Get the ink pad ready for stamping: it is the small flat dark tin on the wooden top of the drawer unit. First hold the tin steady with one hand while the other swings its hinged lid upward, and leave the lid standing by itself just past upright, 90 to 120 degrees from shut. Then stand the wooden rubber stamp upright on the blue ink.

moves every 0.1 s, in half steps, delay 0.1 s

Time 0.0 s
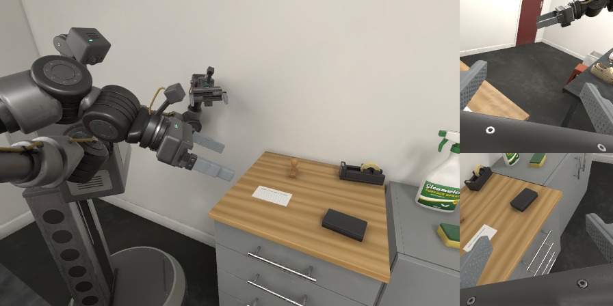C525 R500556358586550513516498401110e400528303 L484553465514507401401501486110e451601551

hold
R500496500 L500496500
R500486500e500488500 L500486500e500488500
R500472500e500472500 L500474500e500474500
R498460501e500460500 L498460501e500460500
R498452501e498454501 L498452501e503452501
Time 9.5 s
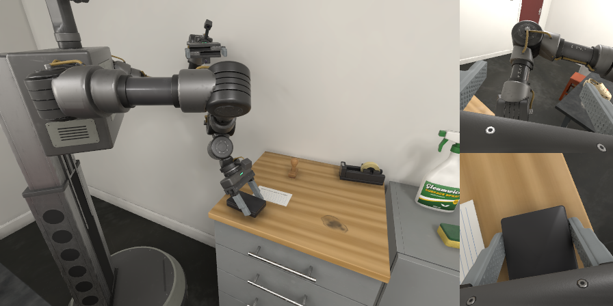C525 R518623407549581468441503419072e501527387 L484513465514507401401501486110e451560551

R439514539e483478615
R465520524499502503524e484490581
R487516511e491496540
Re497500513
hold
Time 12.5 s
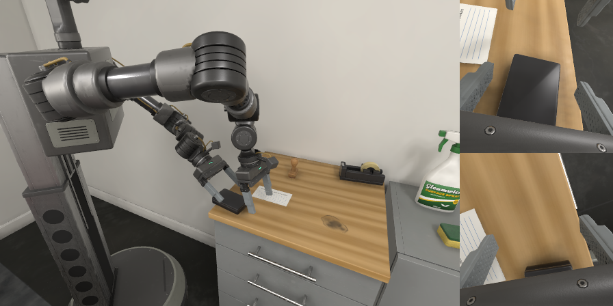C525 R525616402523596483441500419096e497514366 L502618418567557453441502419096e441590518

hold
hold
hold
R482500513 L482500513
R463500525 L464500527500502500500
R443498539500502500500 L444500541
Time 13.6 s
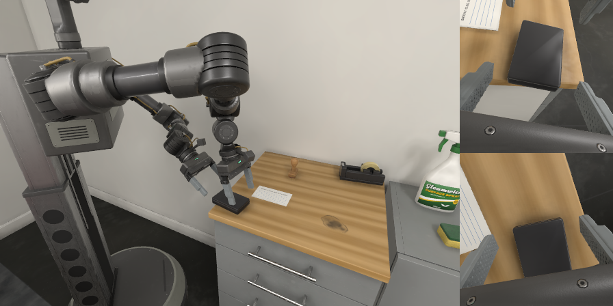C525 R510616413524596483440501420096e499514376 L488618430566557451439502420096e436593532

L499500498
L499500498
hold
R498504501 L502506499
R500512500 L508518494
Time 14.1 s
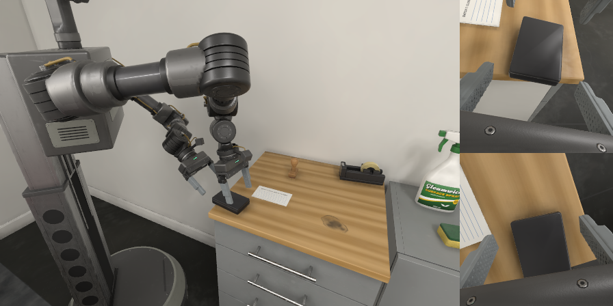C525 R509616413523596483440500420096e499514377 L487619430566557451439502421096e435594533

R500520500 L516528488e498506487
R502524499 L522532485
R500524500 L520528486
R500522500 L516520488
R498518501 L512510492500500500473
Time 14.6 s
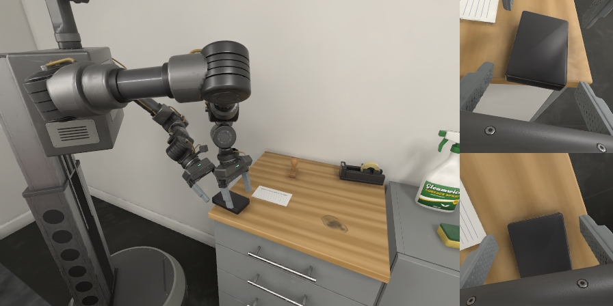C525 R509621413523596483439500420096e500518378 L491625427566557451439502421096e436594530

R498516501 L504504496
hold
R500504500
hold
R500500500500500500460
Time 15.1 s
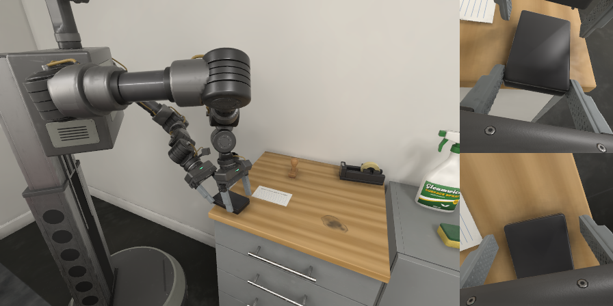C525 R509624413523596483440500420096e500520378 L492626426566557451439502421072e436594528

R500500500500500500460
R500500500500500500460
R500500500500500500472
hold
hold
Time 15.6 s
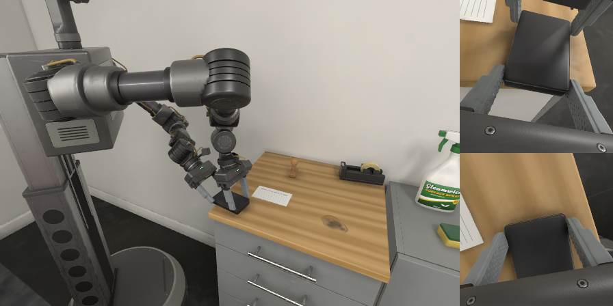C525 R509624413523596483440500420070e500520378 L492626426566557451439502421072e436594528

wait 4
R500498500495500503500
R500496500490500507500
R500494500486500512500e502488539
R500494500484500512500
R500494500487500509500
R500496500493500504514
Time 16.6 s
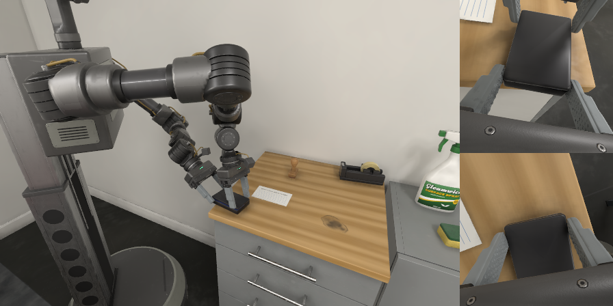C525 R509623413517595475440490421070e501519384 L492626426566557451439502421072e436594528

R500498500496500502500
hold
hold
R498502501502500499500
R501508502512500492500
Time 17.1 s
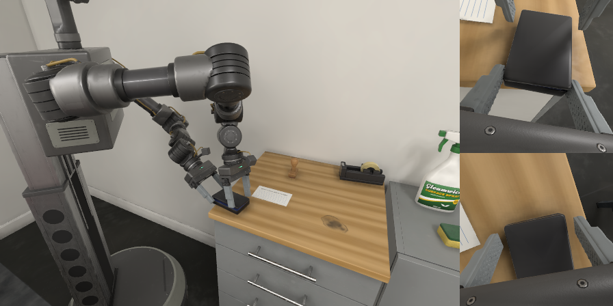C525 R509622413515595472440486421084e501518387 L492626426566557451439502421072e436594528

R502512504520500486500
R504508504520500486500
R506500508513500489500
R506494508
R503488505502500499500
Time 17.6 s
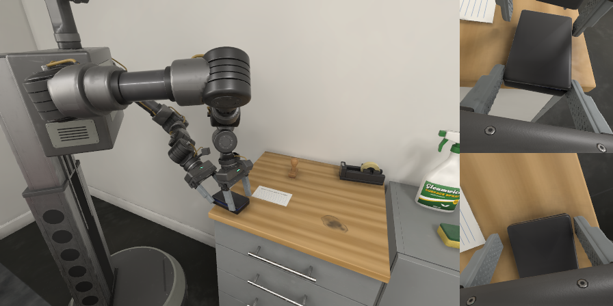C525 R510624414524596483439501420084e500520380 L492626426566557451439502421072e436594528

R502480504
R503474505502500499500
R506468508504500496500
R508460512508500494500 L500500500498502501509
R512454516513500491500
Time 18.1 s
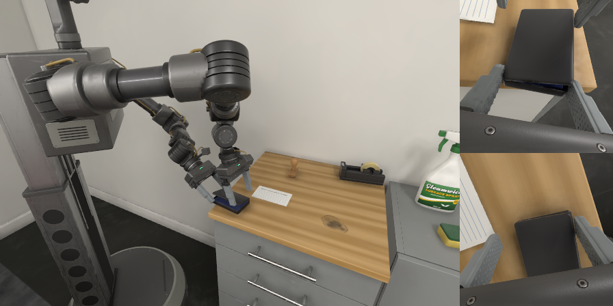C525 R511619416525596485439503420085e500516378 L492626426566557451440502420073e436594528

R515454522516500488500 L500500500
R520460526518500487500 L500500500501500502500
R523466533520500486500 L500502500499500503509
R527474536520500486500
R527480536518500487500e497496490 L501502502498502501500
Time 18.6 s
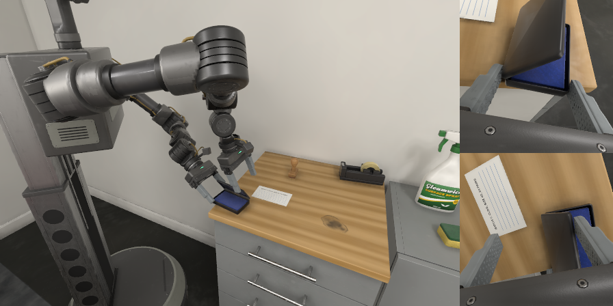C525 R515608421535594498441521422085e498511372 L493626427565557451440500420077e436595528

R525488532518500487500e498500492
R523492529516500488500e499506489 L501500502498500501500
R516498523510500493500 L500500500
R514500520
R511502517502500499500
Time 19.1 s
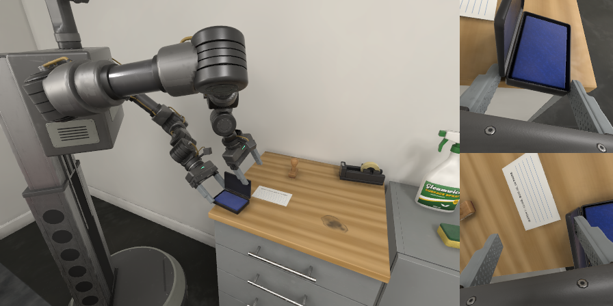C525 R521605429544589510443537426085e498511370 L493627427564557449439498421078e435595529

R509504513 L500500500502502499527
R506502508
hold
R500500500
hold
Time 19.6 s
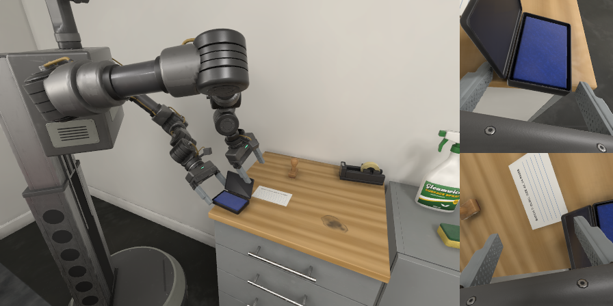C525 R523606432545589511444537426084e498512372 L493627427564557449439498421103e435595529

hold
hold
hold
R490508498487500500500 L487486509
R482514495472500498500 L471470519
R477514498463500498500 L452456526
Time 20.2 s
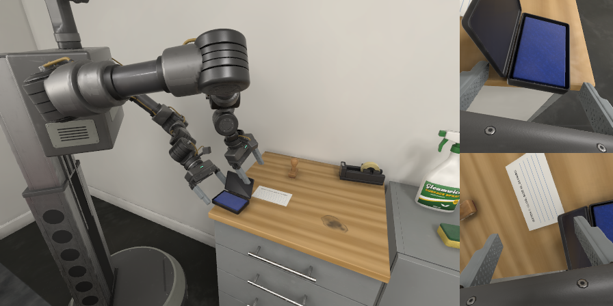C525 R522607431545589506444533424084e498512374 L491625427564557449439499421106e435595530

R475512499461502497500 L436450525
R475514495459502498500e493490626 L423448507
R476516492459500498460e483488633 L417452490
R476514492461500497460e473488631 L414456480e490514480
R475512495461502497460e468500625 L419460480
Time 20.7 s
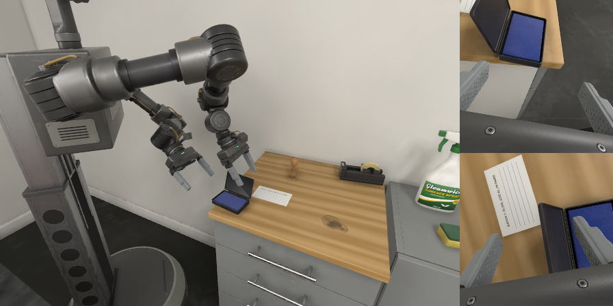C525 R516611430546585476444507418075e498510404 L474613430564557449439498421106e432596534

R475510495461502497472e460508622 L436468487
R475512495460500500500e457516615 L453476490
R478510495463500498500e460528596 L474488493
R480510496468502498500
R488506499481502498500
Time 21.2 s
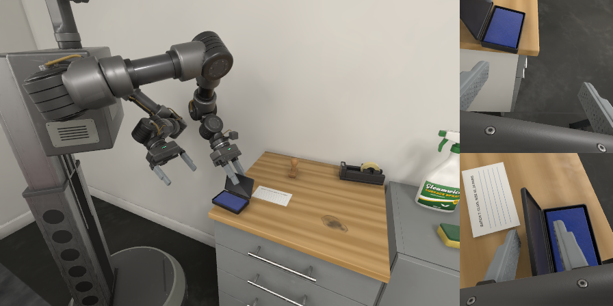C525 R510614429547572449443480420040e489512433 L461606428564557449439499421106e434596529

hold
hold
R499500498500500500460 L500500500
hold
hold
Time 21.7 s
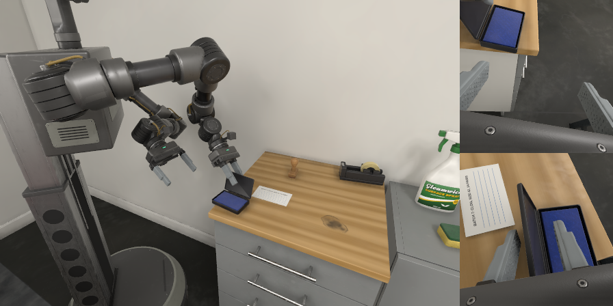C525 R509614429547569444442476422037e487516438 L461607427564557449439499421106e433596529

hold
hold
hold
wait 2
R512498492500498500500
R524498481
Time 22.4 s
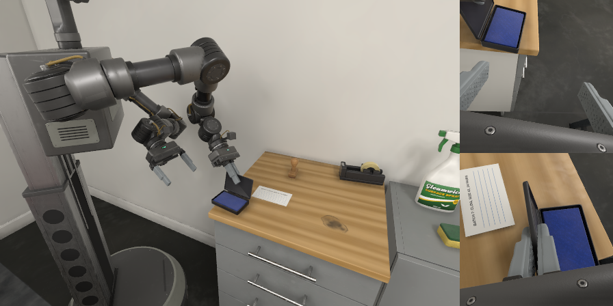C525 R509614429547569444442476422005e487516438 L461607428564557449439498421106e433597529

R542498468500496500500
R554500460501494502500
R570500452500494500500
R581498447500494500500
R587498446500492500500
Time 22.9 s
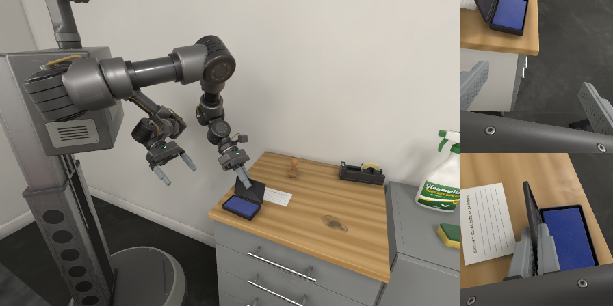C525 R520614421548569446445476420005e492515429 L461607428564557449439498421106e433597529

R589498449502492499500e528504426
R593500454502492499500e525508425
R593500458500492500500e522516431
R597500466500492500500e519526435
R598500472500492500500e517538431
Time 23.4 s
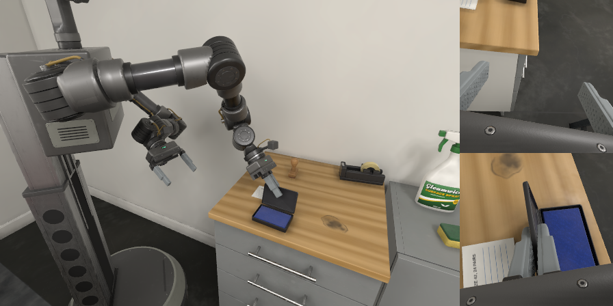C525 R543614408552569449451476417005e498516411 L461607428564557449439498421106e433597529

R600500477502490499500e516546438
R599500480501490497500e511548450
R600500486501492497500e503552470
R598500492500492500500e501556488
R589500499500492500500e497554504
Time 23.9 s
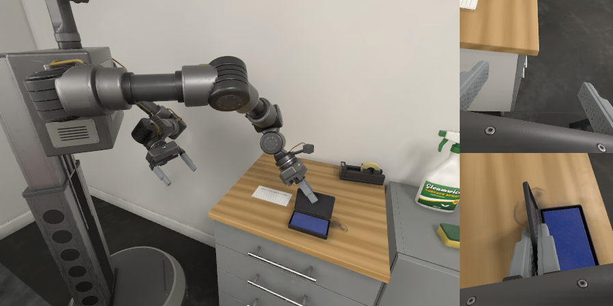C525 R568614401555569453456476413005e501527398 L461607427564557449439499421106e433597529

R576500500e494550514
R555500502502496499500e495542521
R537502502500496500540 Le500500500
R518502505
hold
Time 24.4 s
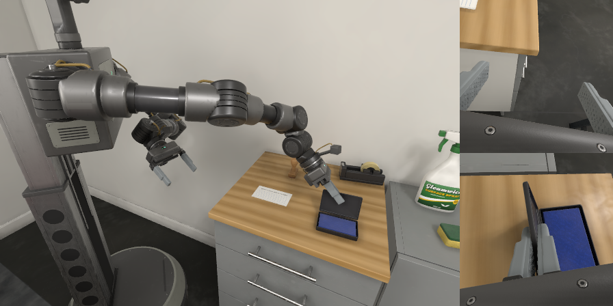C525 R586614400557569455460476412005e500539402 L461607427564557449439498421106e433597529

hold
hold
hold
hold
hold
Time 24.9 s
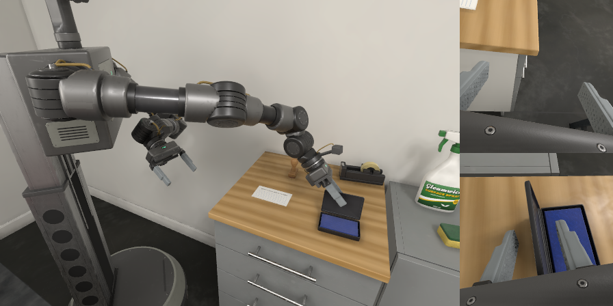C525 R586614400557569456461476411045e499539403 L461607428564557449439498421106e433596529

R486482512
R470464526500498500500
R461446544502488504500
R459442556504478507500
R468450561504470509500
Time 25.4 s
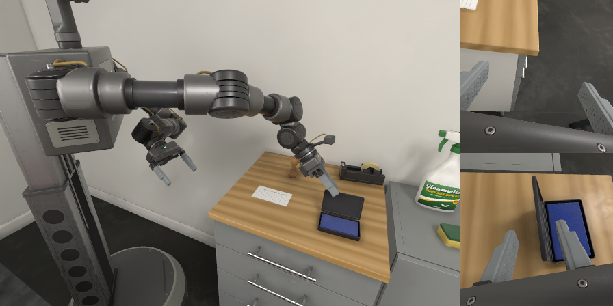C525 R581607406559570459466476409045e501532399 L461607428564557449439498421106e433596529

R477468558504466512500
R486482554504464513500
R486488554504464513525
R485492552504464512500
R485494554504462512500
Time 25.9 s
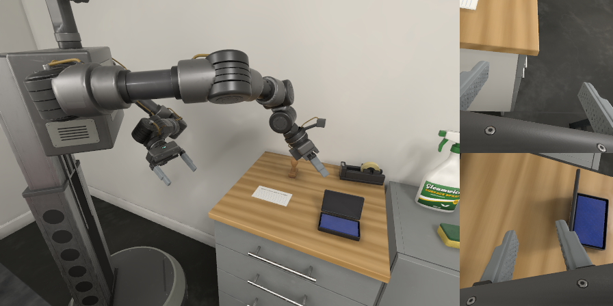C525 R576600421560577480497477403045e501521391 L461607428564557449439498421106e433596529

R485494552506462513500
R485498552506462513500
R485498552504464513500
R484498553504464512500
R484496553505464511500
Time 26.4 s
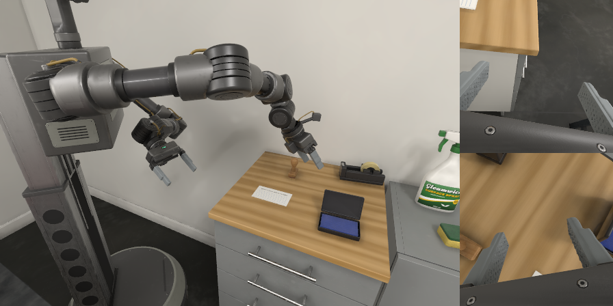C525 R572599434555584502531482406070e501518387 L461607427564557449439498421106e433596529

R481498552506462513500
R482498549504462513500
R482498549504462512500
R481500552505464511500
R481502552506464513500
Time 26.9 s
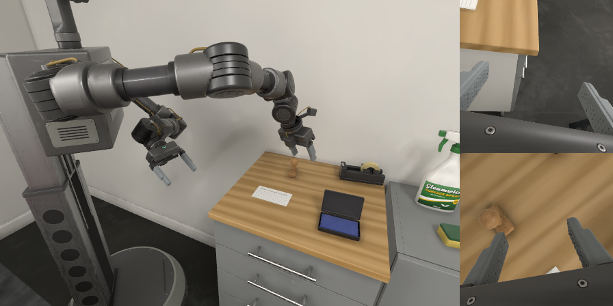C525 R568599447542588522561490421070e501517388 L461607428564557449439498421106e433596529

R481506552504464513500
R484510548504466512500
R489522541504474507500
R496532529503484505500
R499524516501492502500
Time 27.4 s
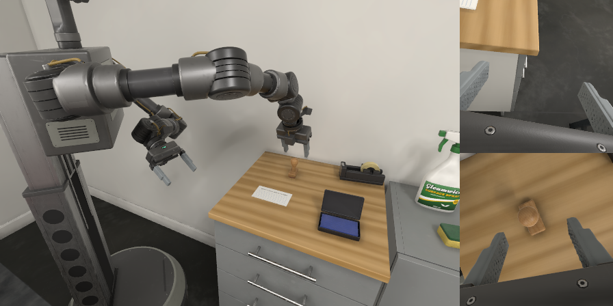C525 R564602459526590534580500441070e501520395 L461607428564557449439498421106e433596529

hold
R500500500500500500500
R499500498
hold
R501508502
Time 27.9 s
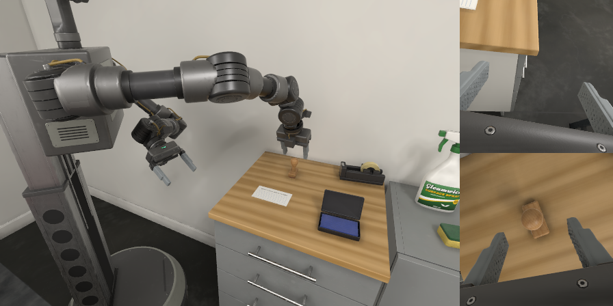C525 R564604461524591535582500443070e501523398 L461606428564557449439498421106e433596529

R502518508
R504530516
R506538521
R505544524
R506544521
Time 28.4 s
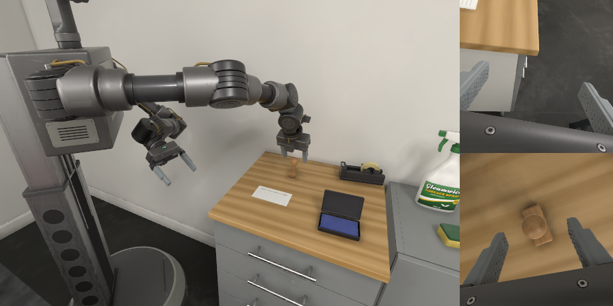C525 R565611464524591535582501443070e500527403 L461607428564557449439498421106e433596529

R505536515
R505526511
R504516507
hold
hold
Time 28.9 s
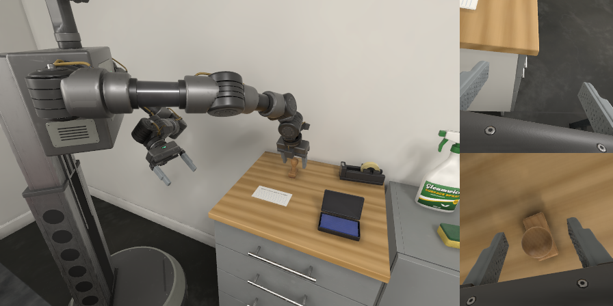C525 R567618467524591535582501442070e499535411 L461607428564557449439498421106e433596529

hold
R500498500500500500460
R500500500500500500460
R500500500500500500460
R500500500500500500464
hold
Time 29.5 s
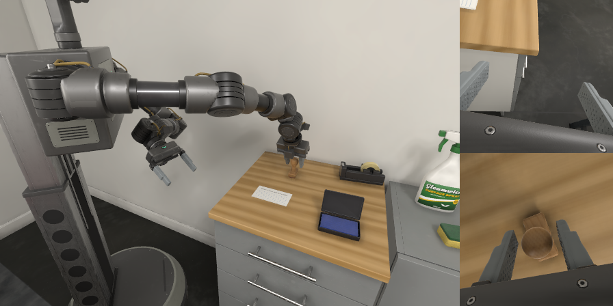C525 R567619467524591535582500442039e498535411 L461607428564557449439498421106e433596529

hold
hold
hold
R500474500
R500446500
R500414500
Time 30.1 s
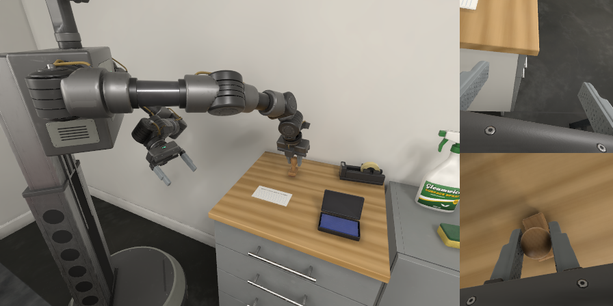C525 R567615467524590535582500442030e499534410 L461607428564557449439498421106e433596529

R499398498
R502390490500504500500
R505400478500510500500
R509432455498522501500
R514466437499532503500
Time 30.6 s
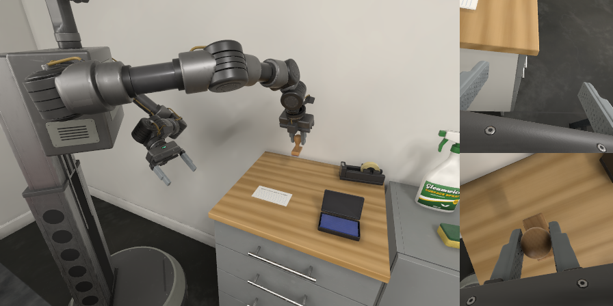C525 R567591464526590534579500439030e499517404 L461606428564557449439498421106e433596529

R519490426501538502500e503482447
R520498423500540500500
R516500425500540500500
R516498428500538500500
R516500425500538500500
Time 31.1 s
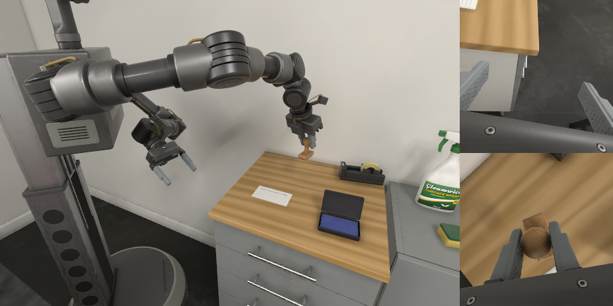C525 R571589446535591524554501416030e500512392 L461607428564557449439498421106e432598529

R516500425498538501500
R516500425498538501500
R516500425500538500500
R516500425499540498500
R515500426500538500500
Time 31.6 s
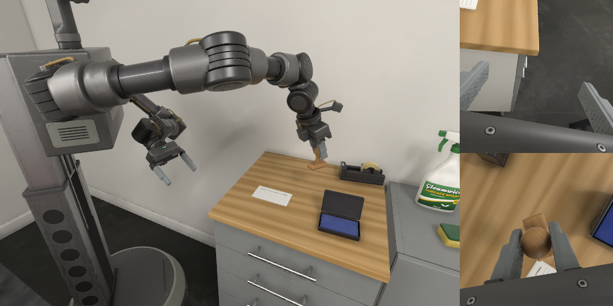C525 R576589426541591510523501403030e500512383 L461607428564557449439498421106e433597529

R515500426498538501500
R516500423498540501500
R514500424500540500500
R514500424500538500500
R515500426500538500500
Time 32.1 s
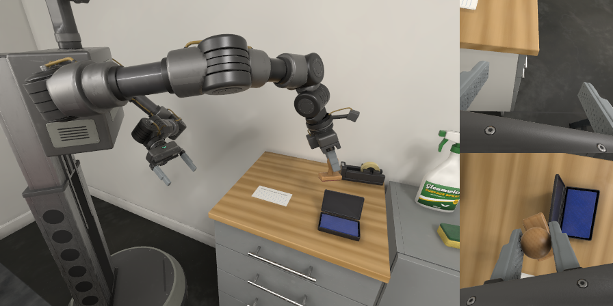C525 R579589407542591496488501401030e499514379 L461607428564557449439498421106e433597529

R513502427498538501500
R513514427497538499500
R511532432499536498500
R508562454500524500500
R503586479500512500500
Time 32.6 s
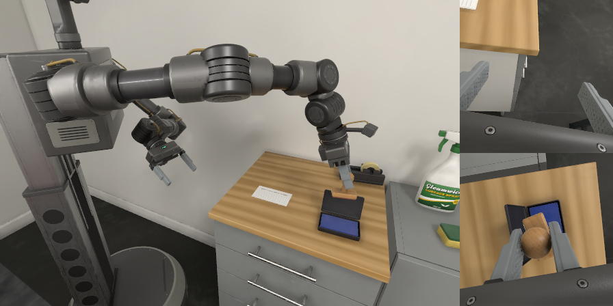C525 R582593388538591482457500410030e500518379 L461606428564557449439498421106e433597529

R500584496
R500562500
R500530500 Le508492503
R498510501
hold
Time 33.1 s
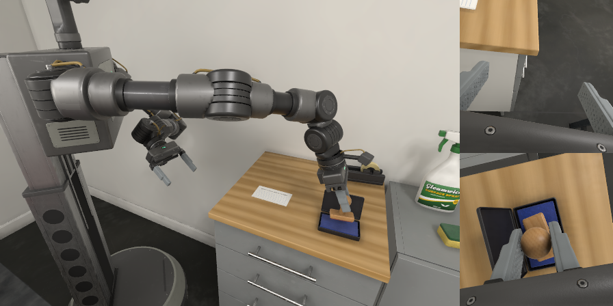C525 R583609387538591481455500411030e501529382 L461606428564557449439498421106e433597529

hold
R500498500
hold
hold
R500498500
hold
R500498500
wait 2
R500508500
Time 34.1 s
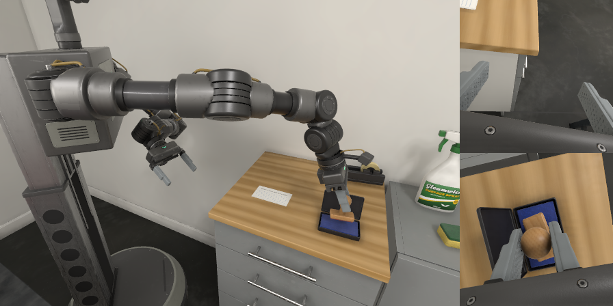C525 R583609387538591481455500411030e501529381 L461607428564557449439498421106e433597529

R500520500
R500526500
R498524501
R497520499
R500514500
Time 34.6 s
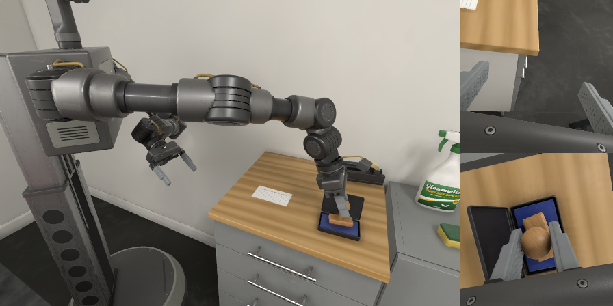C525 R582614387537591481455500411030e501532382 L461607428564557449439498421106e433597529

R500506500
hold
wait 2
R500502500500500500520
hold
hold
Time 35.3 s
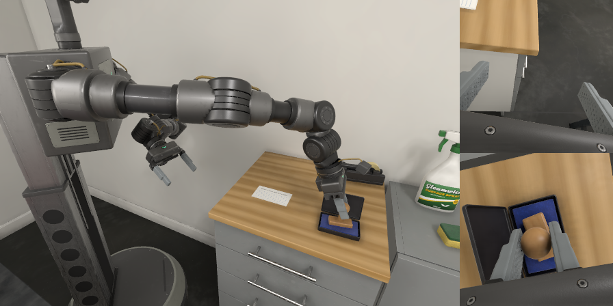C525 R582615387538591481455500411030e501533382 L461607428564557449439498421106e433597529

hold
hold
hold
R495488503
R489474505
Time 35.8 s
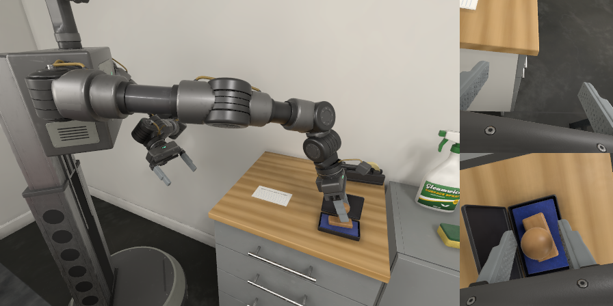C525 R582615387538591481455500411050e501534383 L461607428564557449439498421106e433597529

R482452509
R474430511
R470416515e495432467
R470412512
R475420512
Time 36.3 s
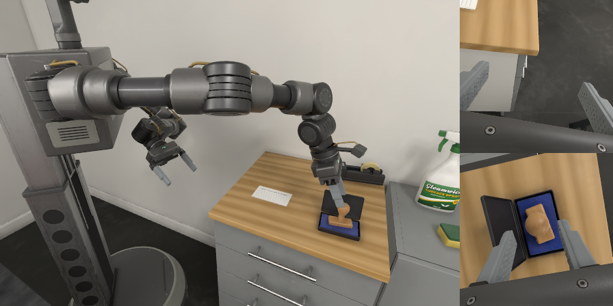C525 R578602389538591481455501411050e500523375 L461607427564557449439498421106e433596529

R482438509
R489462505
R494482501
hold
R500500500
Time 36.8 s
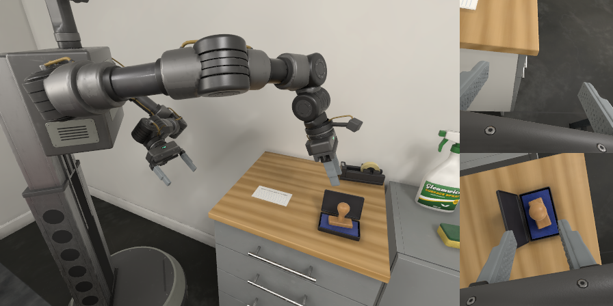C525 R573589391538591481455500411050e498513372 L461607428564557449439498421106e434596530

hold
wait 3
R501500502
hold
hold
hold
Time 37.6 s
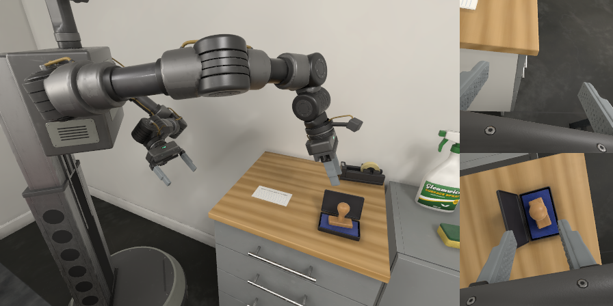C525 R574589391538591481455500411050e498514372 L461607428564557449439498421106e434596530

hold
hold
hold
hold
hold
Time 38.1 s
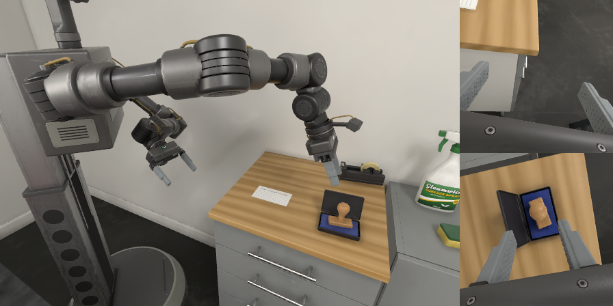C525 R574589391538591481455500411050e498514372 L461607428564557449439498421106e434596530

hold
hold
hold
hold
hold
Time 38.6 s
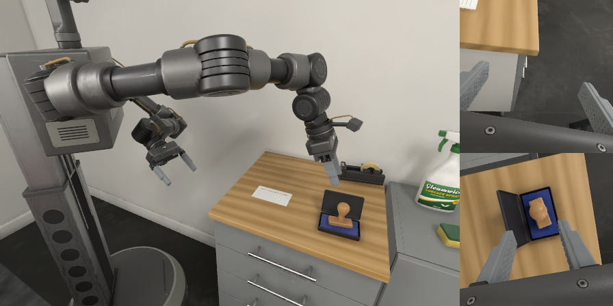C525 R574589391538591481455500411050e498514372 L461607428564557449439498421106e434596530

done
